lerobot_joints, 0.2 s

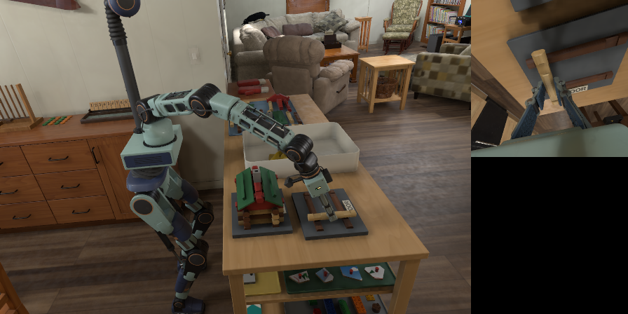R joints 45 70 15 46 1 48 -43, 666 -432 66, 39 0 -92, 0 100 0, 23. Torso joints 388. Base. Camera 381 -1238 764, -2 87 -49, 100 -3 -9
{"j1.pos": 45.1, "j2.pos": 69.9, "j3.pos": 15.3, "j4.pos": 45.7, "j5.pos": 1.0, "j6.pos": 47.7, "j7.pos": -42.6, "grip.pos": 16, "t1.pos": 388.3, "forward.pos": 0.0, "left.pos": 0.0, "turn_left.pos": 0.0}

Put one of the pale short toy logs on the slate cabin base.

{"j1.pos": 45.0, "j2.pos": 69.7, "j3.pos": 15.2, "j4.pos": 45.9, "j5.pos": 1.0, "j6.pos": 47.5, "j7.pos": -42.5, "grip.pos": 0, "t1.pos": 388.3, "forward.pos": -0.3, "left.pos": -5.7, "turn_left.pos": 0.0}
